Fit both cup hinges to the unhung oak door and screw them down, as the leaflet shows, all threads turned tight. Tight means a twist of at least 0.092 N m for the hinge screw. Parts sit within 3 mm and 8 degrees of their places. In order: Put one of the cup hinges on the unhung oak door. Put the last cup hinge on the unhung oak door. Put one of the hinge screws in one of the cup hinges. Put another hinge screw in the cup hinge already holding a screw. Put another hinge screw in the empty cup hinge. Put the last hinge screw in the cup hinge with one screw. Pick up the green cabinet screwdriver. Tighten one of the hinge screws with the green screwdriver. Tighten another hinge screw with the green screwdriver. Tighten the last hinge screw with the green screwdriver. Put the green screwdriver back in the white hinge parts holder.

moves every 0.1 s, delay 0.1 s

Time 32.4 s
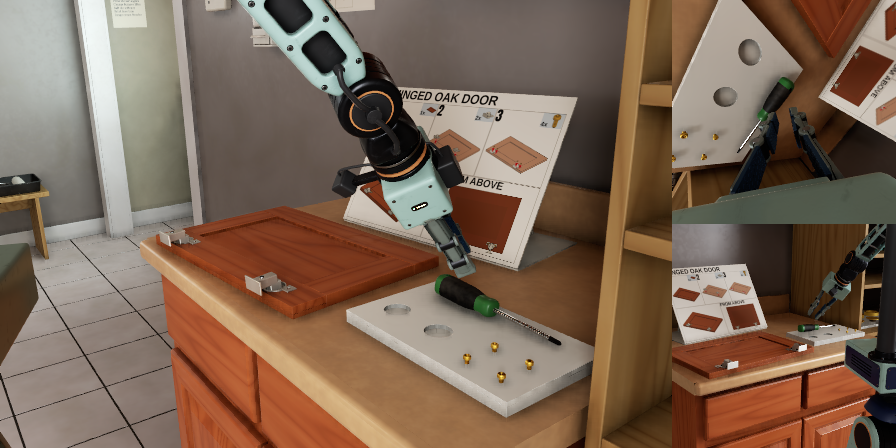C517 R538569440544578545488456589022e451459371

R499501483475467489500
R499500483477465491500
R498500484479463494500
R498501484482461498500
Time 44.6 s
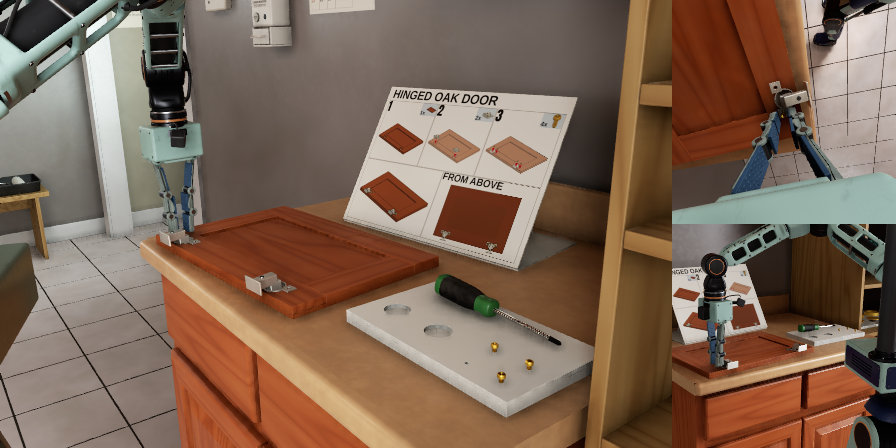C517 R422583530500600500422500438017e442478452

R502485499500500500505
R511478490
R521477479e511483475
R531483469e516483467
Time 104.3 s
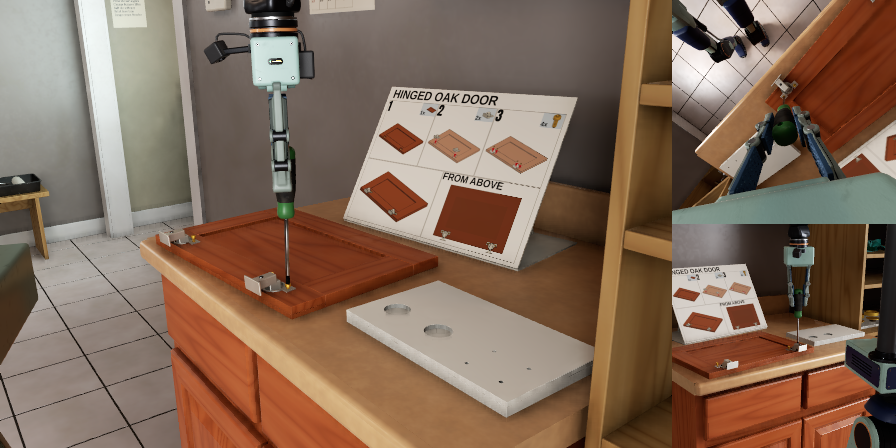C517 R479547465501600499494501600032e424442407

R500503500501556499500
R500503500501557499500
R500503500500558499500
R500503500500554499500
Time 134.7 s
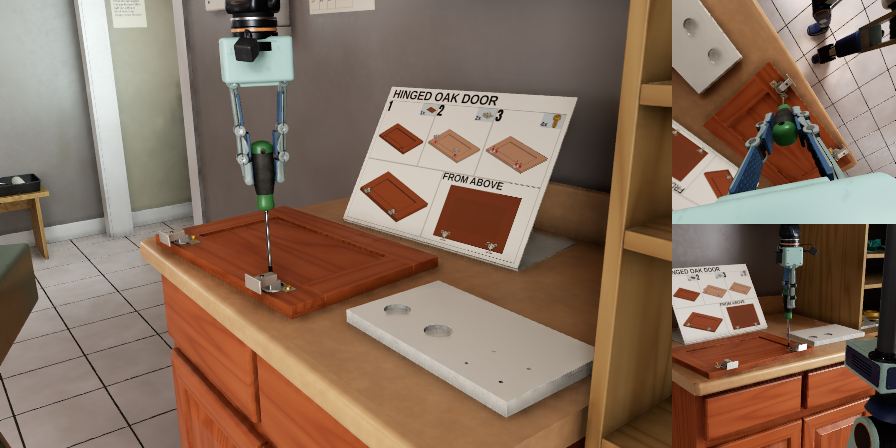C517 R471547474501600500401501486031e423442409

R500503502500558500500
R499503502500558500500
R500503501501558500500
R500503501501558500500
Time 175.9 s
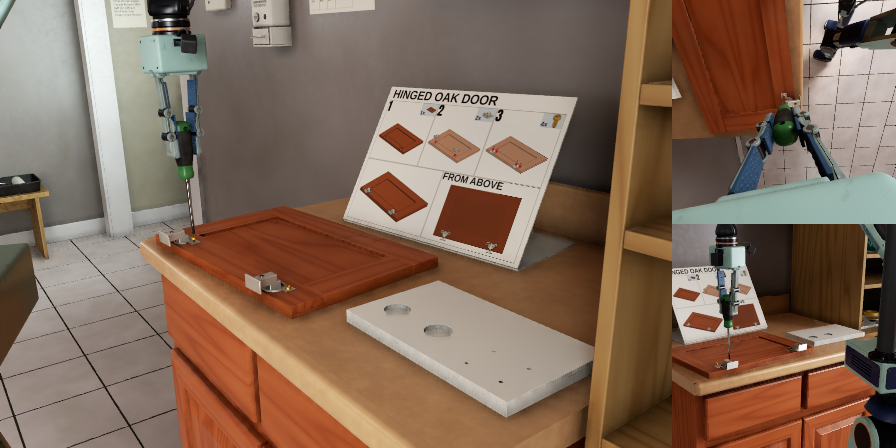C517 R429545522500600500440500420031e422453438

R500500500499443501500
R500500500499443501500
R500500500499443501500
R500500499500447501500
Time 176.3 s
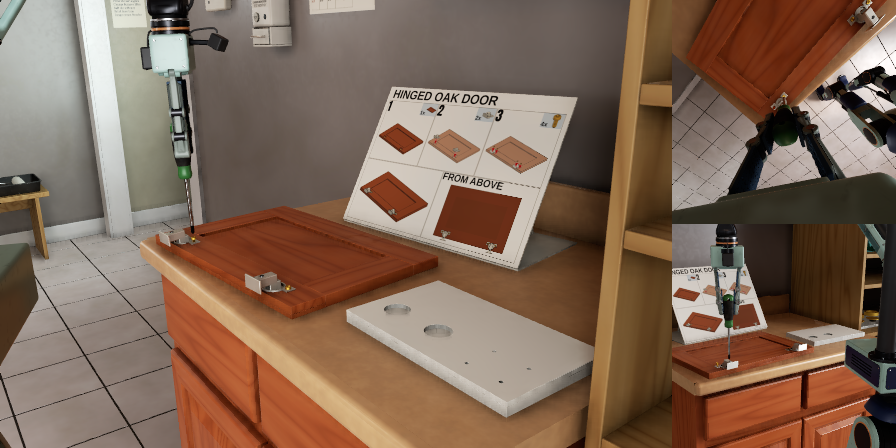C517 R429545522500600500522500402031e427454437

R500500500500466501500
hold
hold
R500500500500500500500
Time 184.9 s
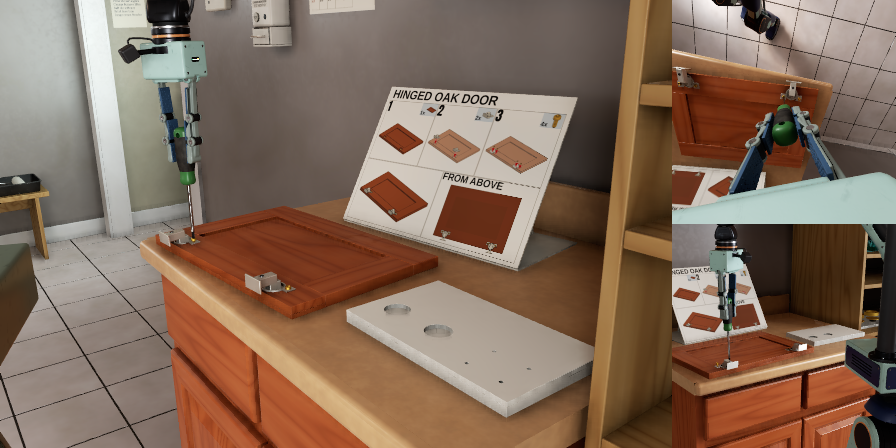C517 R429548523501600500418500557031e412451441

R500503501500557500500
R500503501500557500500
R500503500500558499500
R500503499501558499500
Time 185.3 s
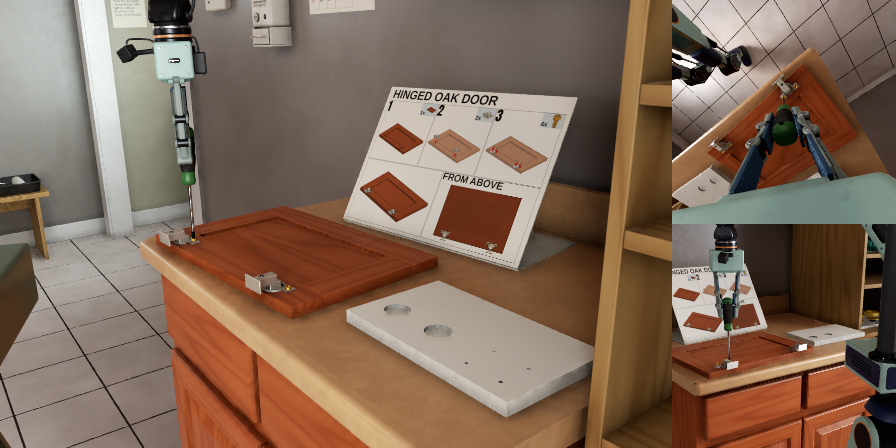C517 R430548523500600500489500599031e408451442

R500503499501558499500
R500503499500555499500
R500503500500535500500
R500503500500513500500
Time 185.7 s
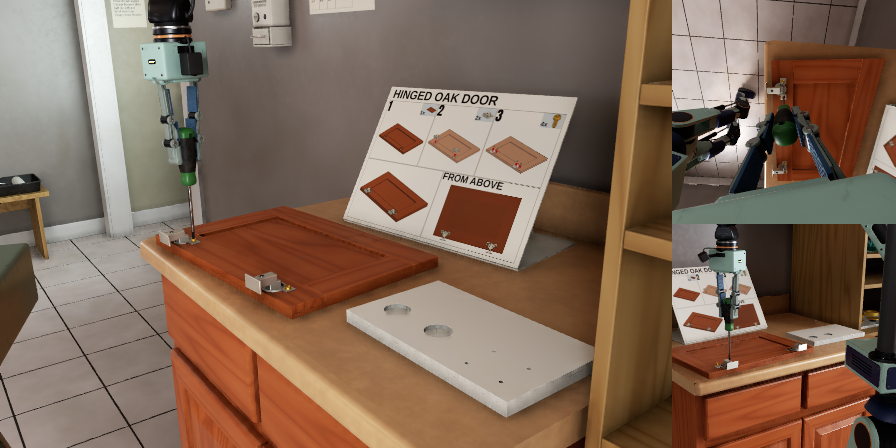C517 R430548523500600500567500575031e404451443

hold
hold
R500497500
R500493500499496501500
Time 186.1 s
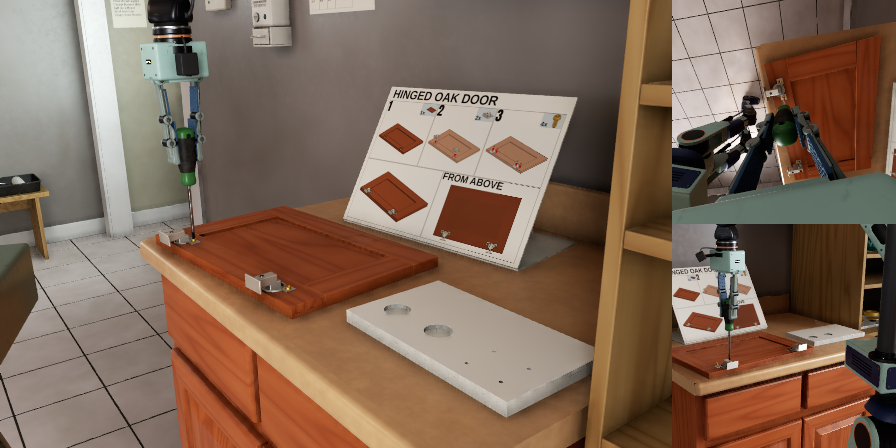C517 R430548523500600500574499567031e403451443

R500493500499476501500
R500497500500455501500
R500499500500445501500
R500500499500444501500
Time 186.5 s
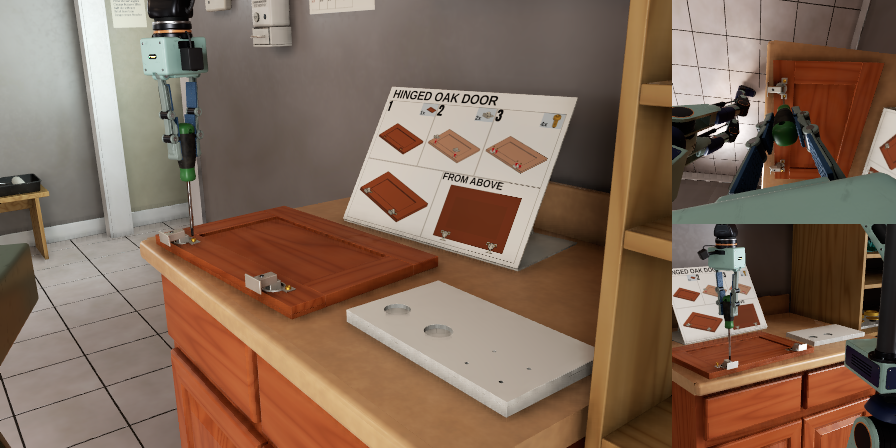C517 R430546523500600500547500588031e405451442

R500500499500442501500
R500500500499442501500
R500499500499443501500
R500500500499443501500
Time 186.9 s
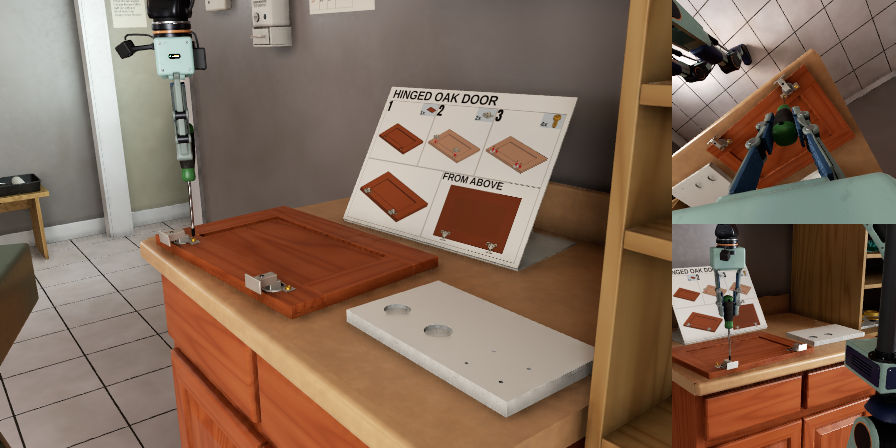C517 R430546522500600500465500594031e410451441

R500500499500443501500e507500498
R500500500499443502500
R500499500499442501500
R501500500500442501500
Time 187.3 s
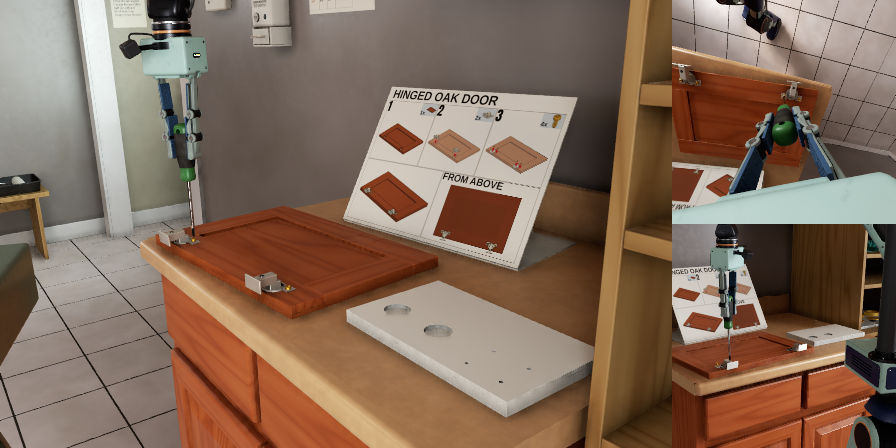C517 R429546522500600500406500535031e413451440

R500500499500443501500
R500500500499443501500
R500500500499442501500
R500500500499442501500
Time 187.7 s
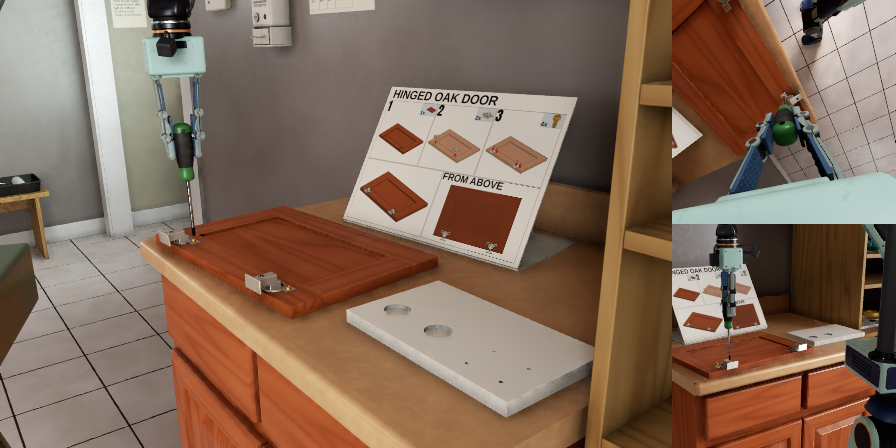C517 R430546522500600500412500452031e418452438

R500500499500444501500
R500500500500444501500
R500500500499443501500
R500500500499443501500
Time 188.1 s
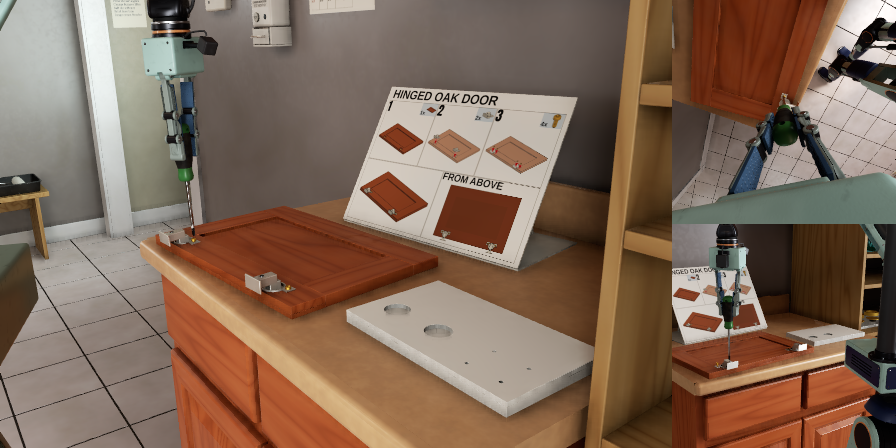C517 R430546522500600500479500402031e423453437

R499500500499442501500
R500500500500447501500
R500500500500467501500
R500500499500489501500
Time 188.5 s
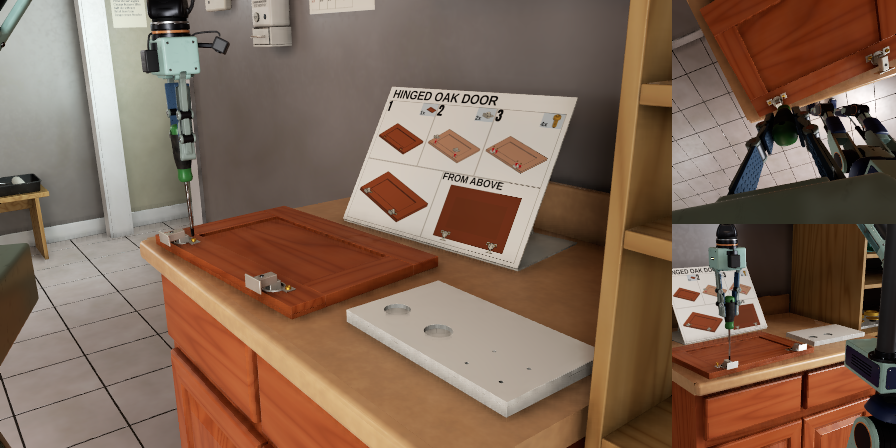C517 R429546522500600500559500419031e429455436

hold
R500500500500500500500
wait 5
R501500500
hold
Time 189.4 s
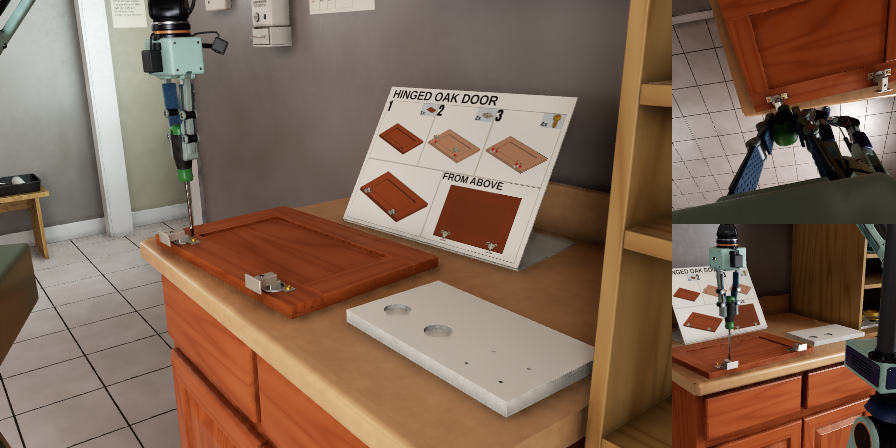C517 R429546522500600500566500425031e430455436

hold
R500499500
R500500500
R500504500500499500500
R500508500500503500500
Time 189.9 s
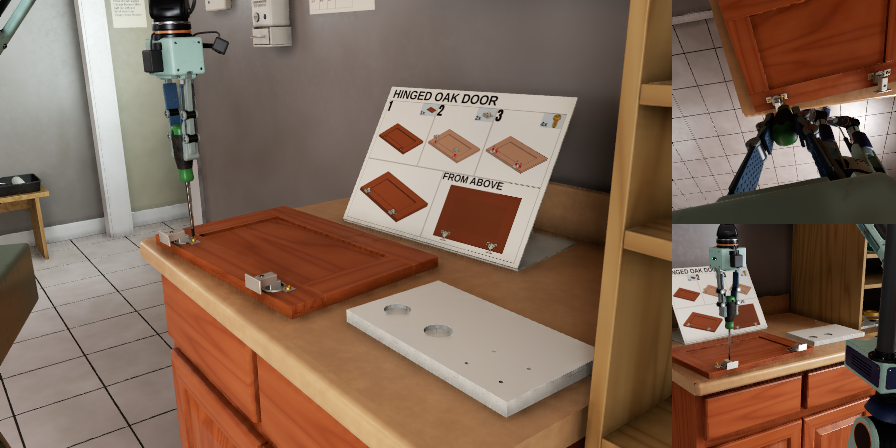C517 R430546522500600500567500425031e430455436

R500506500500524499500
R499502499500545499500
R498502500500555499500
R498502500500557499500
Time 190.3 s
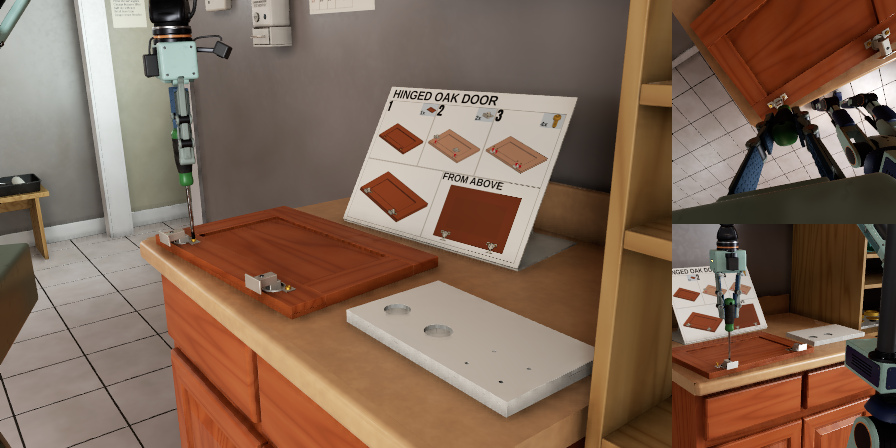C517 R430548522500600500528500404031e428455437

R498502500500557499500
R498502500501557499500
R498502500501558499500
R499502501500558499500
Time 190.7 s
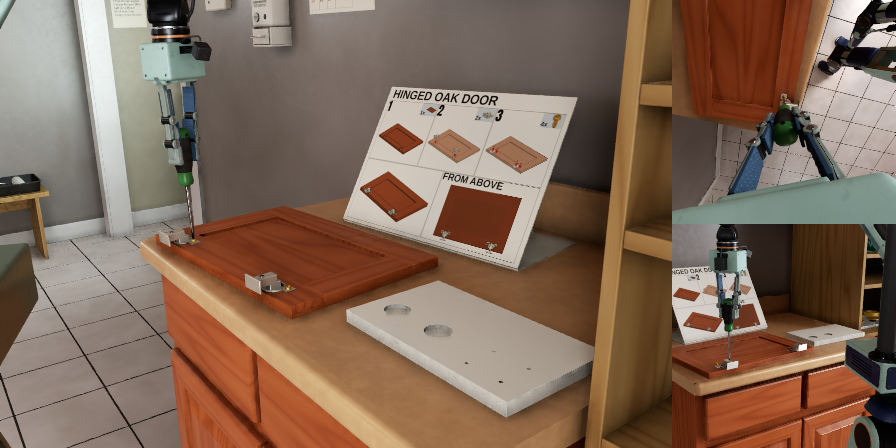C517 R429548522500600500446501416031e422453438

R499502501500558500500
R499502501500557500500
R499502501501558499500
R499502501501558499500
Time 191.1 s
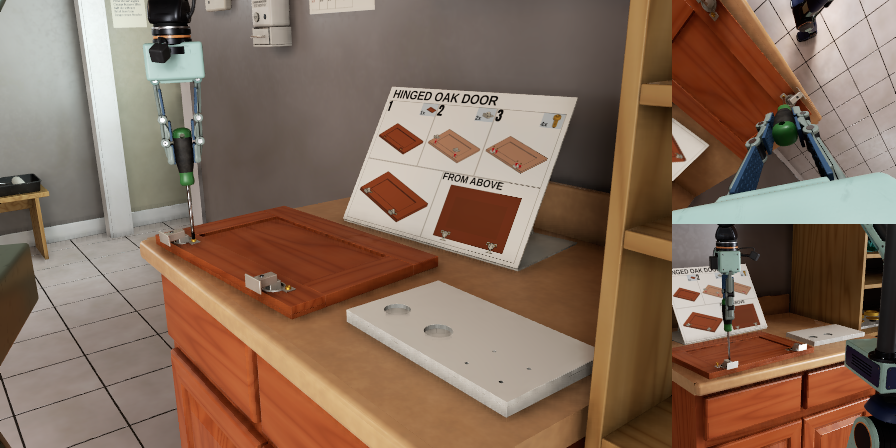C517 R429548522500600500401500486031e417452439

R499502501501558499500
R499502501501558499500
R500502501500558499500
R500502501500558499500
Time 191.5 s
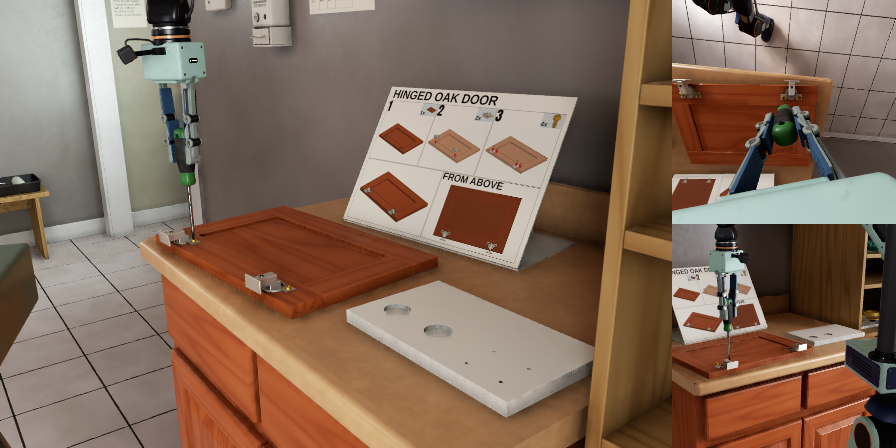C517 R429548523500600500424500565031e412451441

R500502501501558499500
R500502500501558499500
R500502500501558499500
R500502500500557499500
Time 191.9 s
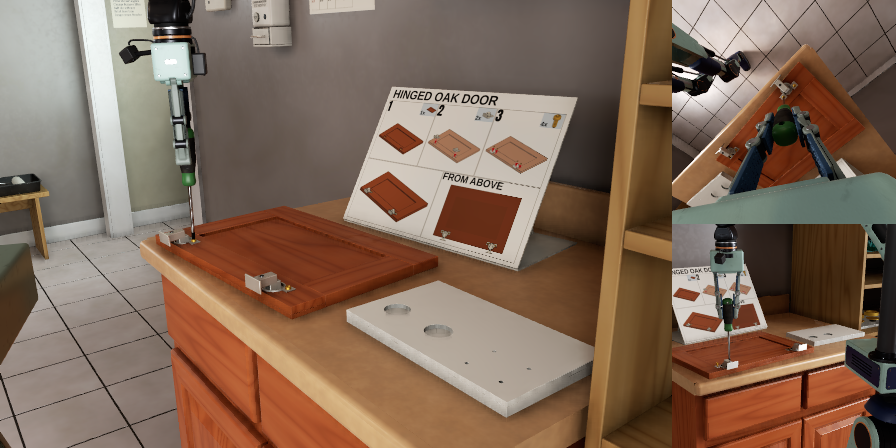C517 R430548523500600500500500600031e408452442

R500502500500558499500
R500502500500553499500
R500502500500534499500
hold
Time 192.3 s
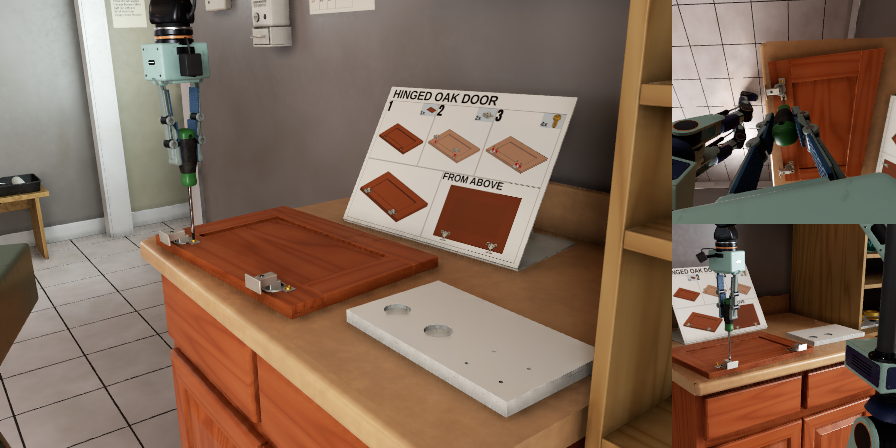C517 R430548523500600500571500570031e404452444

R500502500500502500500
hold
R500501500
R500497500
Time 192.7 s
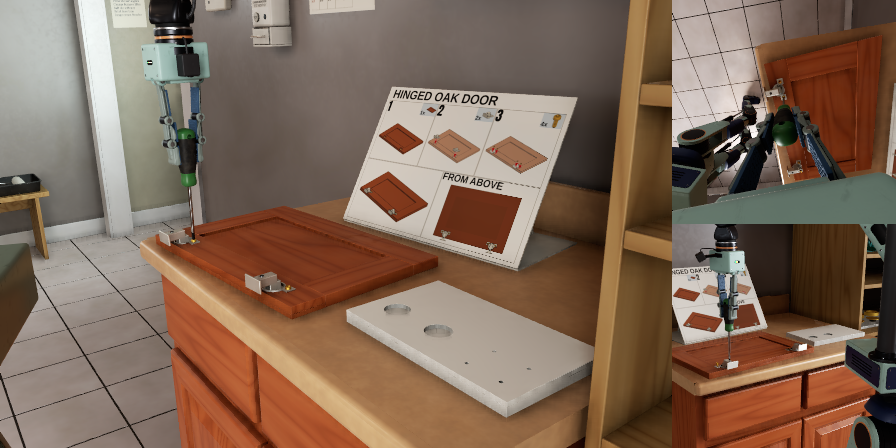C517 R430548523500600500574500567031e403452444

R500492500500496500500
R500492500500477500500
R500496500500455501500
R500500500499445501500e507500498
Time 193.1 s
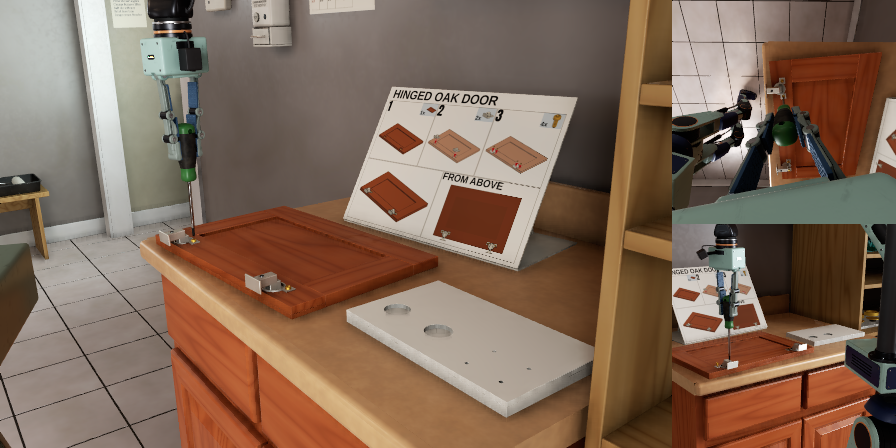C517 R430546523500600500556500583031e404451443

R500500499499444501500
R499500500499443502500
R500500500500443502500
R500500500500443501500
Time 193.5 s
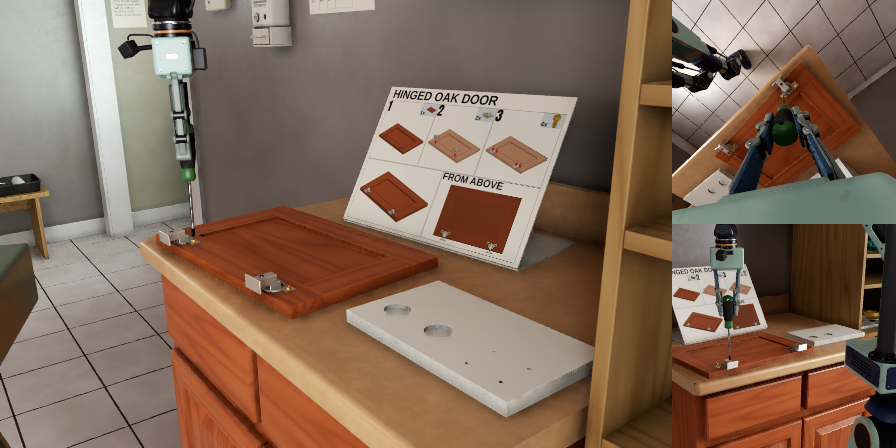C517 R430546523500600500475500597031e408451442

R499500499500443501500
R500499499499442501500
R501500500499443501500
R500500500499444501500
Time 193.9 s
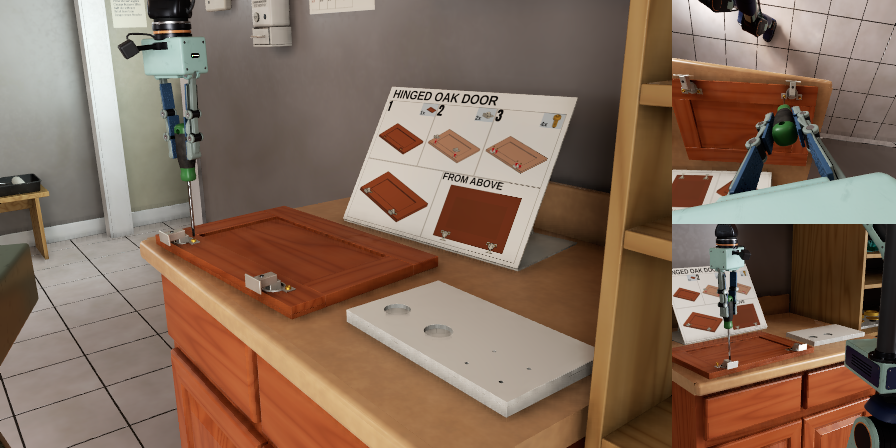C517 R430546522500600500411500545031e412451440

R500500500500443501500
R500500500500443501500
R500500500499443501500
R500500500499442501500
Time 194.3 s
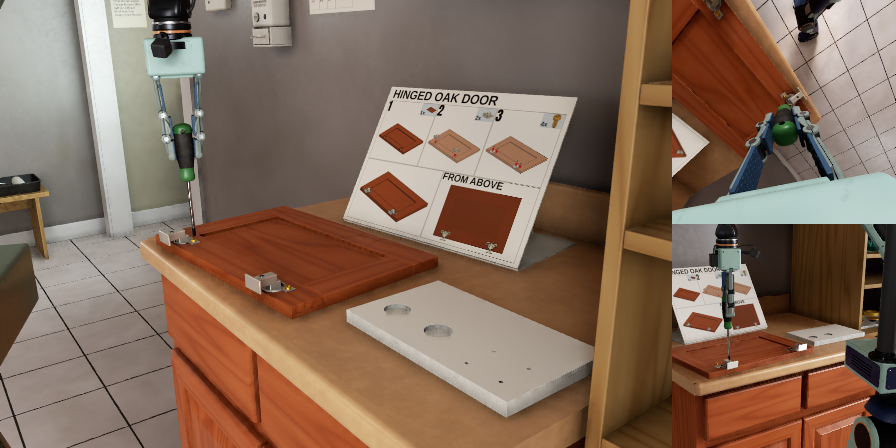C517 R430546522500600500408500462031e417452439

R500499500500443501500
R500499499500443501500
R500500499499443501500
R500501500499442501500
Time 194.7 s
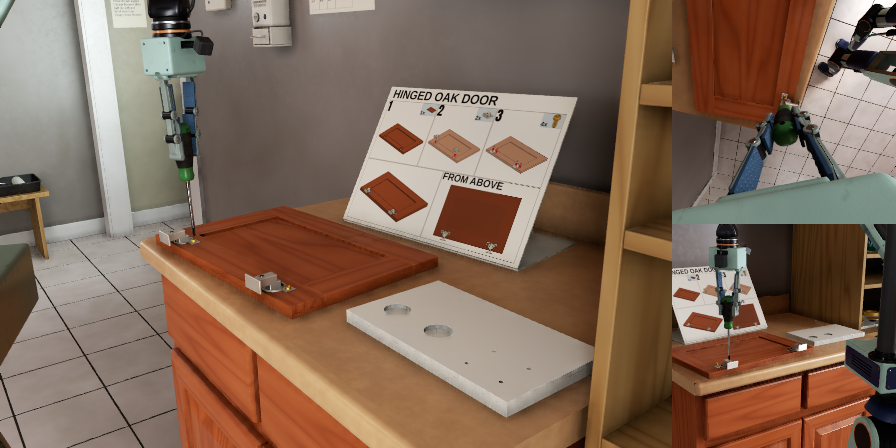C517 R430546522500600500469500405031e422453437

R500500500499443501500
R499499500499444501500
R499500500500448501500e509503498
R500500500500467501500
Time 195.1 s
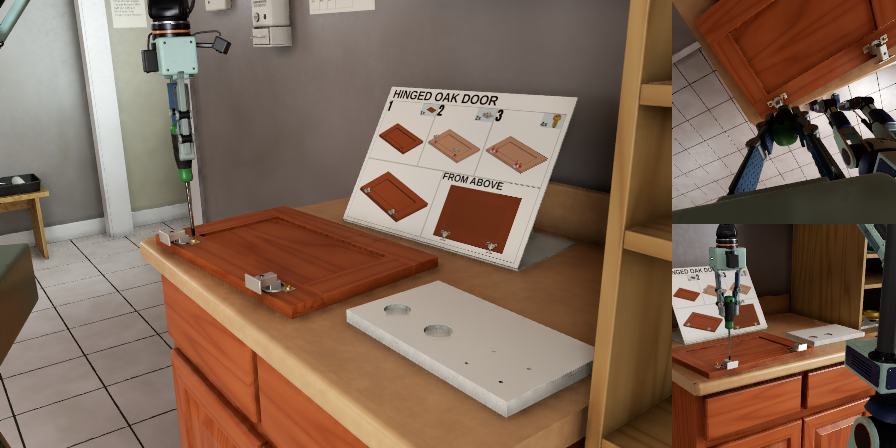C517 R429546522500600500550500413031e427455437

R500500499500487501500
R500500500
hold
hold
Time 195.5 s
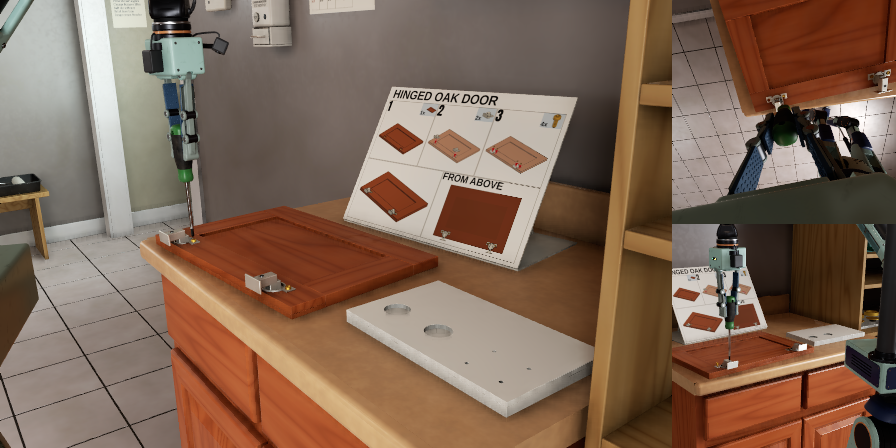C517 R430546522500600500567500426031e429455436

hold
R500505500
R500510500500503499500
R500508500500520499500
R499503499500538499500
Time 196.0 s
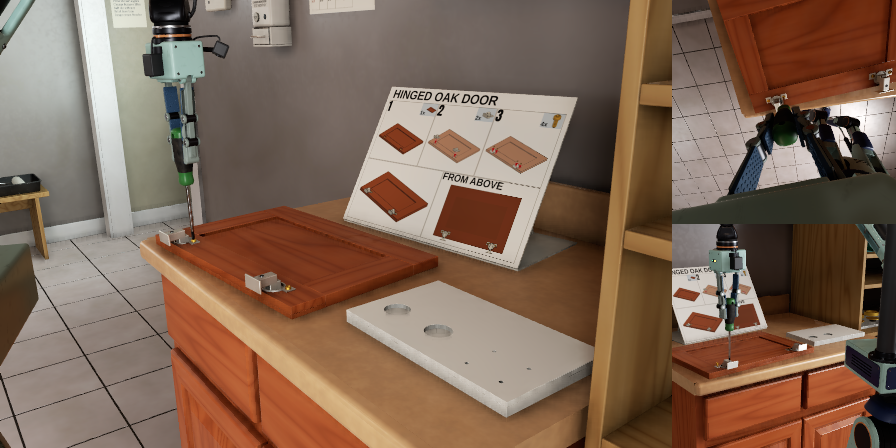C517 R430548522500600500565500424031e429456437

R499503499501546499500
R499503500500548500500
R499503500500549500500
R499503501500549500500
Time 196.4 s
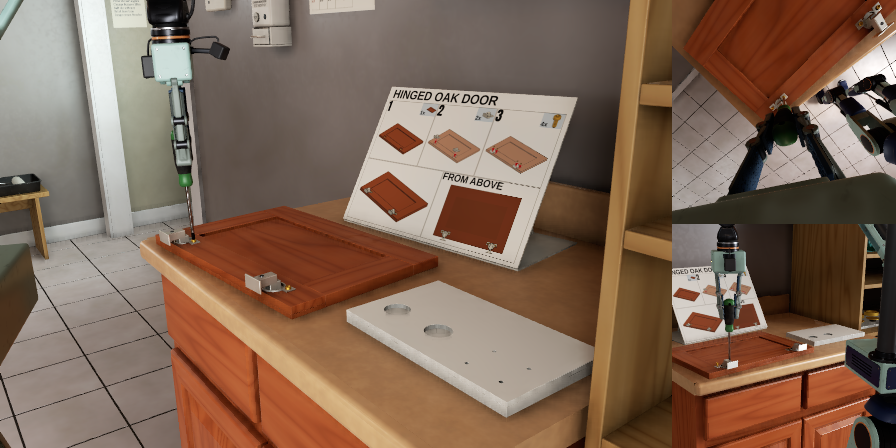C517 R429548522500600500509500400031e425454437

R498503500500545499500
R498503500500540499500
R499503500500537500500
R499503500501538500500
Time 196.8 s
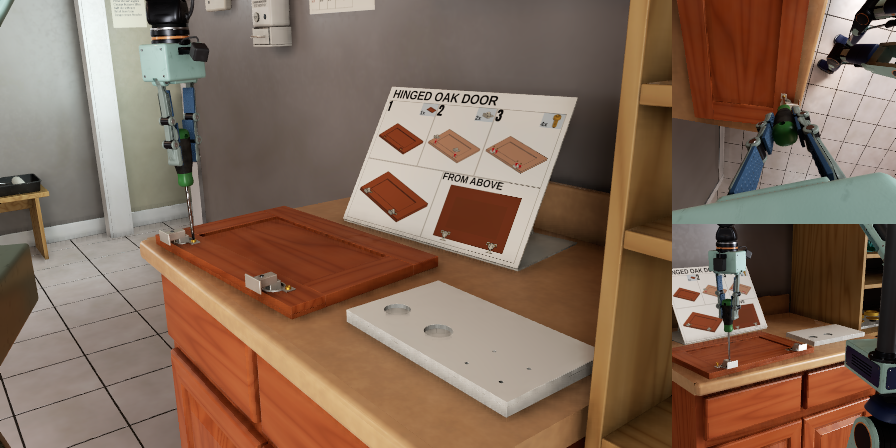C517 R429549522501600500446500416031e420453439

R499503501500538500500
R499503501500537500500
R499503501500538500500
R499503500501537500500
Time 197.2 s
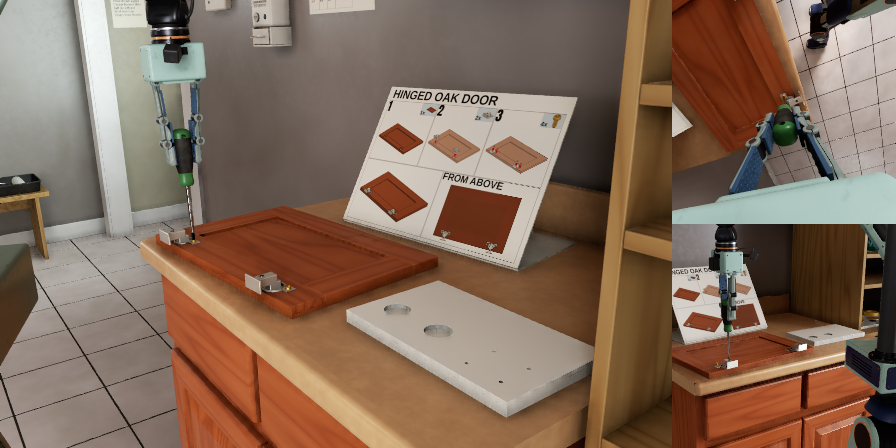C517 R429549523501600500410500456031e417452440

R500500500500495500500
hold
hold
hold
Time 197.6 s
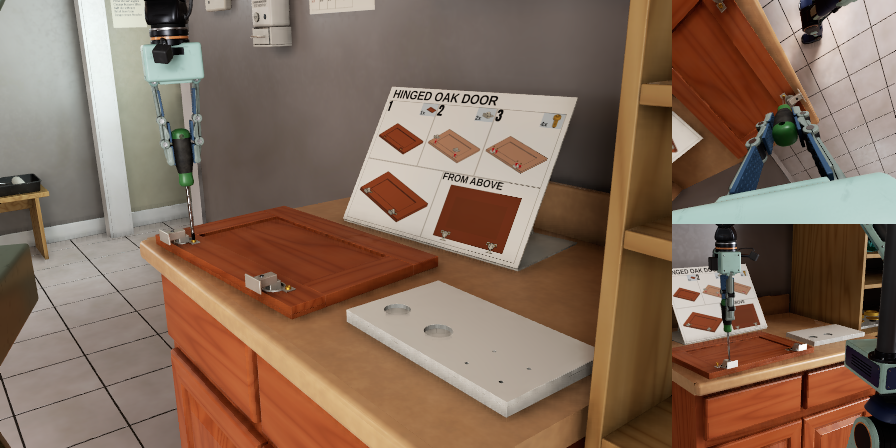C517 R429549523501600500406501465031e417452440

hold
R500501500500513500500
R501502501500524500500
R500503501500518499500
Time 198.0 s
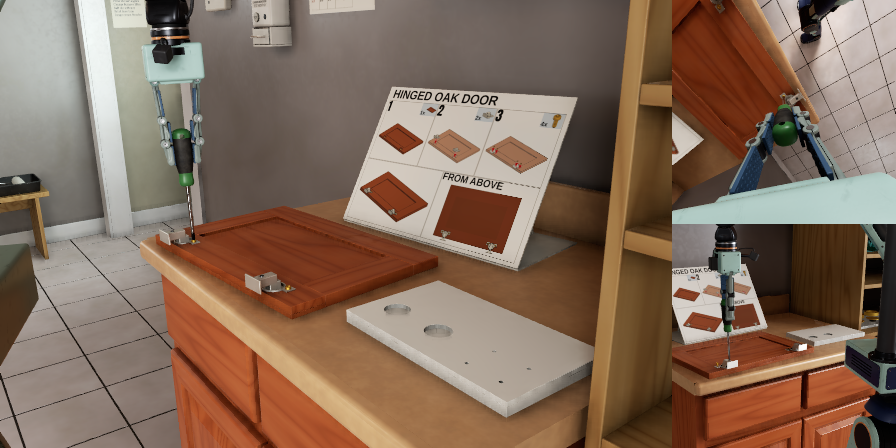C517 R429549523501600500404500472031e416452440

R500503500500507499500
hold
hold
R500501500500496500500
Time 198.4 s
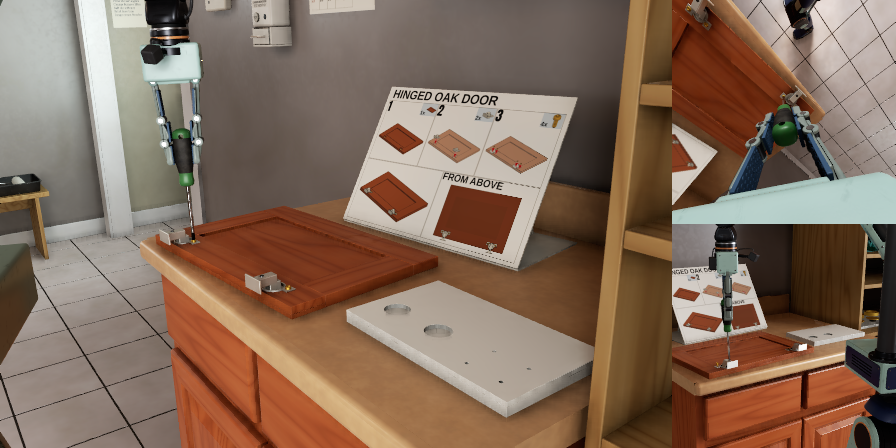C517 R429549523501600500401501487031e415452440

R500499500499491500500
R500495500500493500500
R500489500500495500500
R498485502500485500500
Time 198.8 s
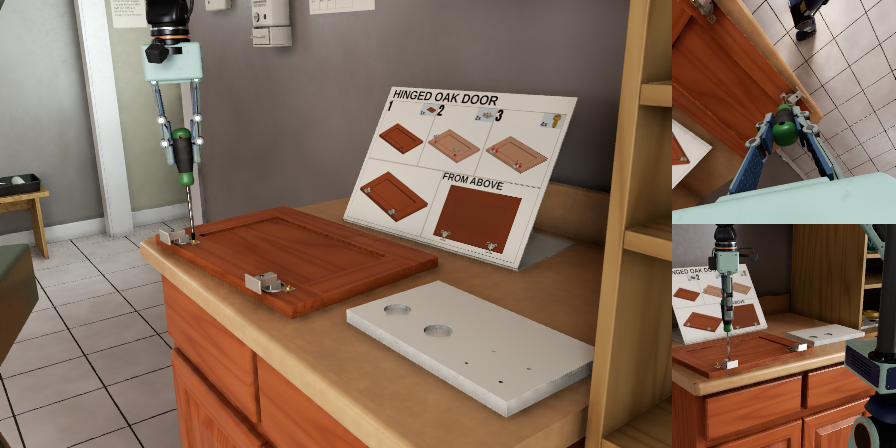C517 R429548523501600500402501479031e416452440

R496485504499471501500
R495488507499460502500
R492491510499454502500
R489495513500452501500
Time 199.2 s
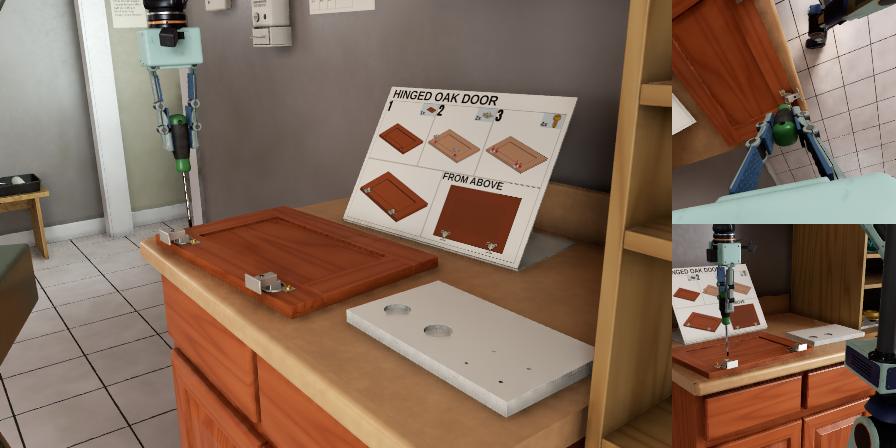C517 R428542524500600500418500443031e417452439

R487498515500451500500
R490503512500451501500
R494507506499452501500
R498508503499451501500
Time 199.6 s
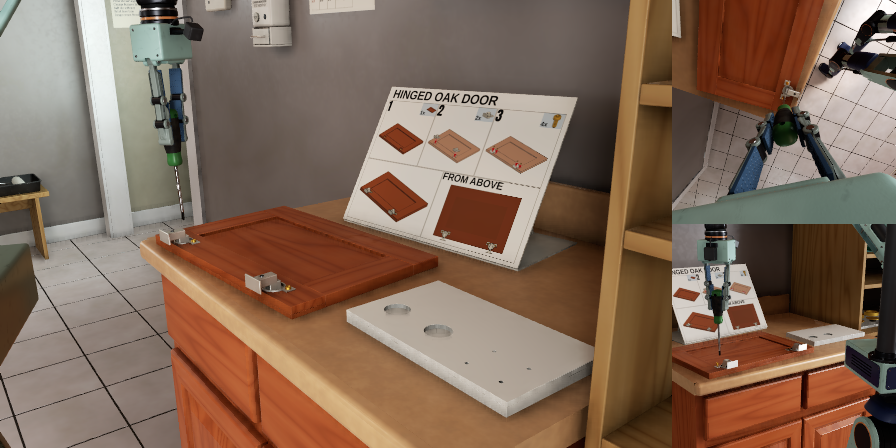C517 R423541530500600500476500403031e420456443

R498505502500452501500
R498503501500452501500
R500501500500455501500
R500500500500472501500
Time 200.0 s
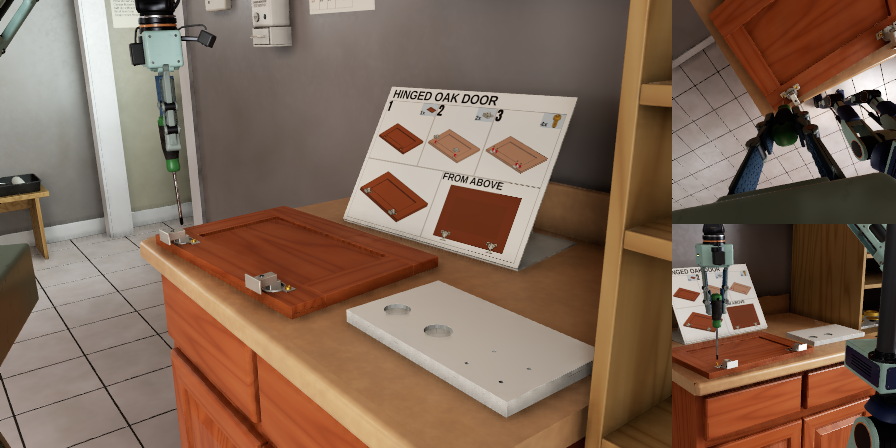C517 R422544530500600500547500412031e425458444

hold
R500500500500498500500
hold
hold
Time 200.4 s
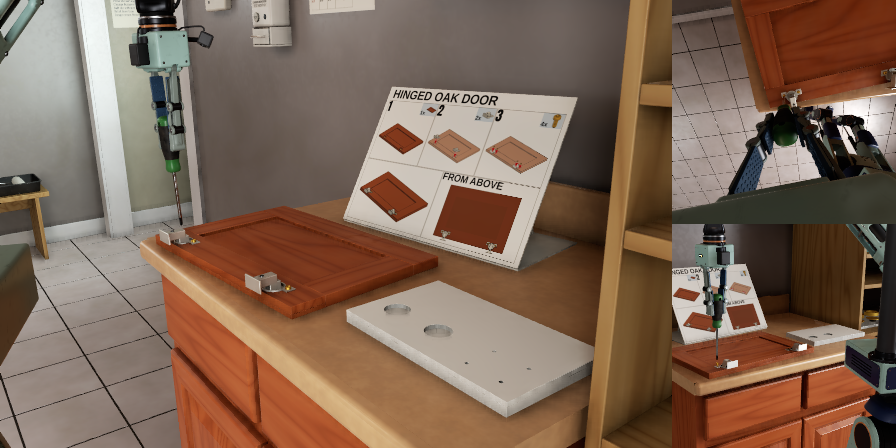C517 R422544530500600500568500426031e427459444

R500504500
R500508499
R500509499
R500508500500504500500
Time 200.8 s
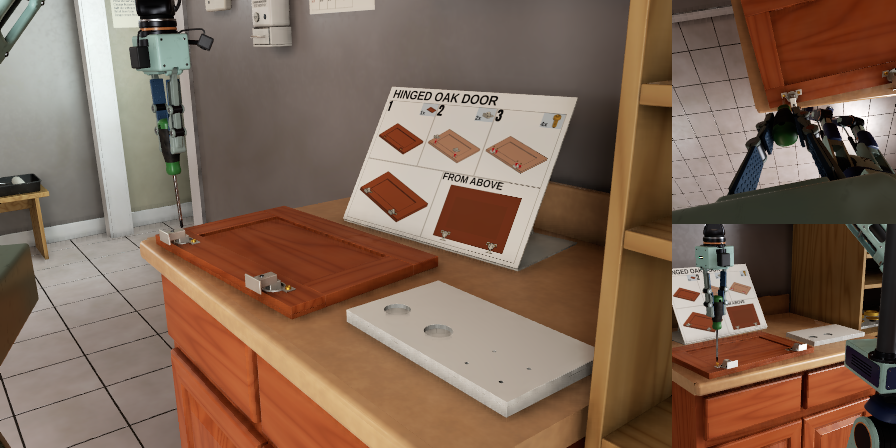C517 R422545530500600500568500426031e427459444

R499505500500524500500
R499504501500545499500
R498504501500555499500
R499504501501558499500
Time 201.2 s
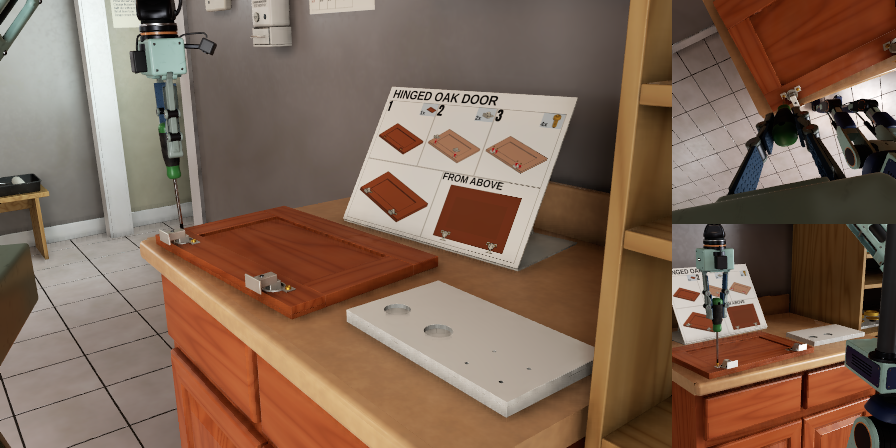C517 R422547530500600500539500408031e425459445

R499504500501558499500
R499504501501558499500
R499504501500557499500
R500504501500558500500
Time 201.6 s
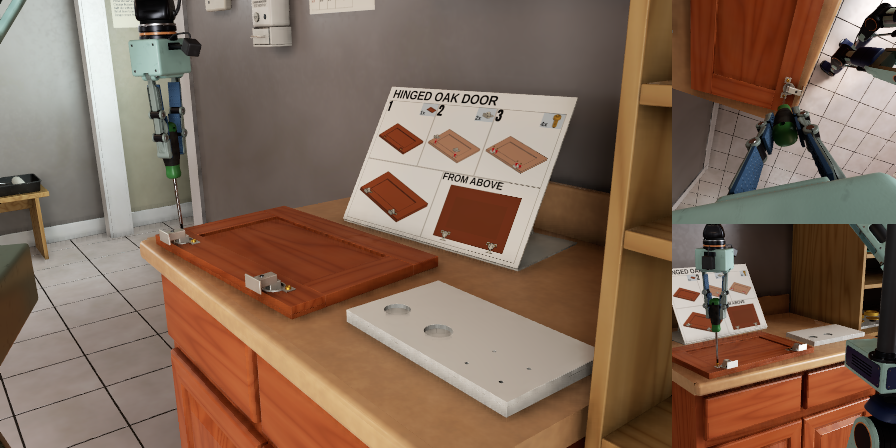C517 R421547531500600500456500410031e419457445

R500504500501557500500
R499504500500558499500
R499504500500558499500
R499504500500558500500
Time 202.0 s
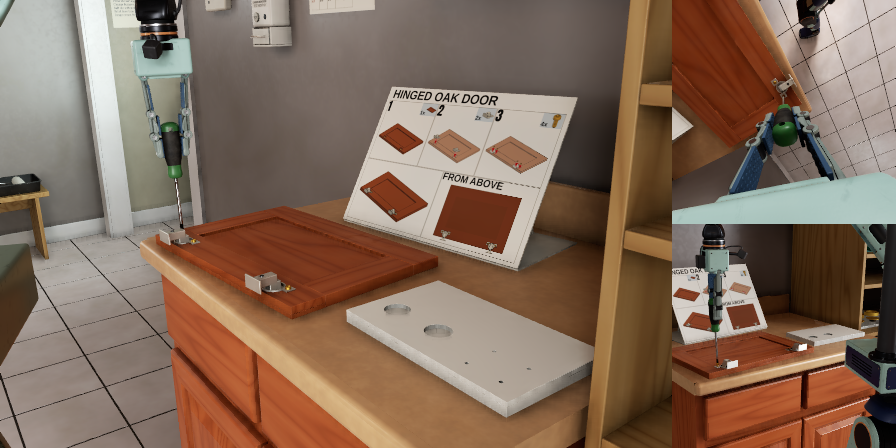C517 R422547531500600501403501474031e414456446

R500504500500558500500
R499504500500557500500
R499504500500558500500
R499504500500559500500
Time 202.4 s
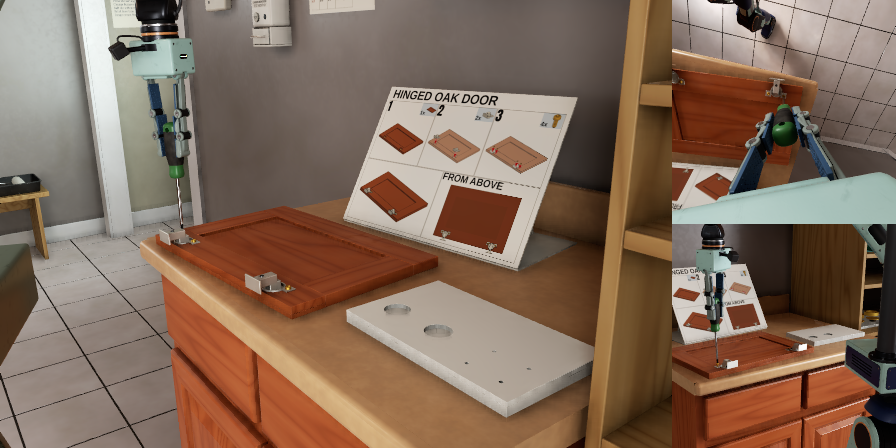C517 R422547531501600500417500556031e409455447

R499504500500558500500
R499504500500555499500
R498504500501542500500
R499504500500528500500
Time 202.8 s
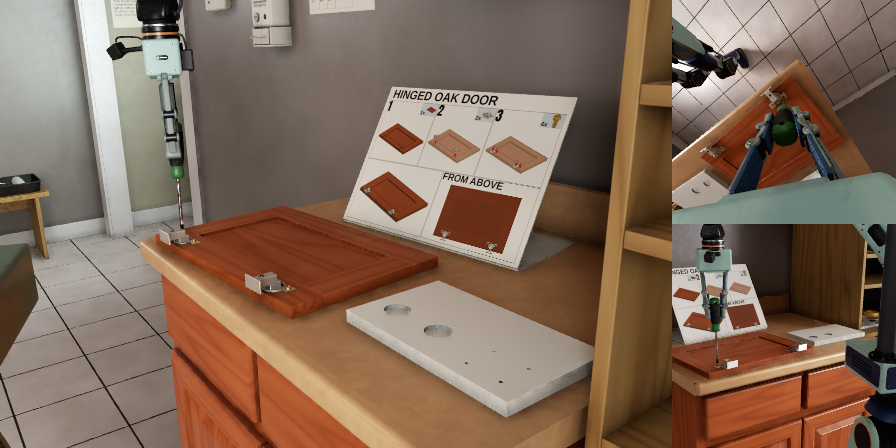C517 R422547531501600500486500599031e405456448

R499504500500521500500
R499504500500520500500
R499504499500519500500
R499504500500522500500
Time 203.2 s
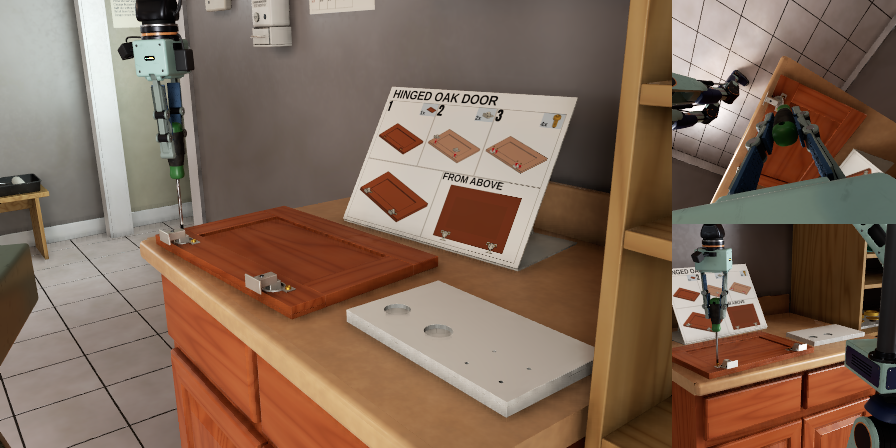C517 R422547531501600500523500597031e403455449

R499504500500535500500
R499504500500545500500
R499504500500532500500
R499504500500513500500
